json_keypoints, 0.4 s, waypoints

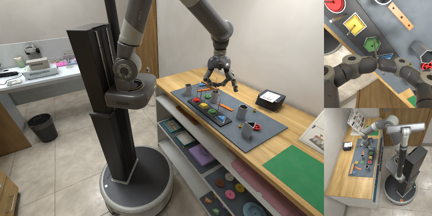R 510 148 181, 9 1 -100, 100 4 9, 0, tips 0 -13 158, 30 94 176, 0 8 159, -30 94 177. Base. Camera 406 -704 605, -20 79 -58, 97 23 -2
{"arm": {"points": [499.2, 147.0, 300.2, 500.2, 147.7, 179.8, 520.1, 148.5, 181.7], "thumb": [0.0, -12.9, 157.6], "index": [30.3, 94.1, 175.9], "middle": [0.0, 8.0, 159.4], "ring": [-30.3, 94.3, 176.5]}, "base": [0.0, 0.0, 0.000]}

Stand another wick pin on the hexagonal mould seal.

{"arm": {"points": [498.8, 109.5, 270.0, 499.4, 109.6, 149.5, 519.7, 110.3, 151.4], "thumb": [0.0, -9.4, 156.1], "index": [30.3, 94.3, 175.8], "middle": [0.0, 2.9, 156.3], "ring": [-30.3, 94.2, 176.7]}}
